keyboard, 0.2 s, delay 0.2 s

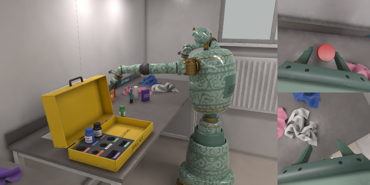R 402 471 2263, -19 96 18, 70 0 71, 80. L -233 591 2027, -42 87 27, 53 -1 85, 71. Base. Camera 667, 0 30 96, 100 1 0

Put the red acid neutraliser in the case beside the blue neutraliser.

L> f1
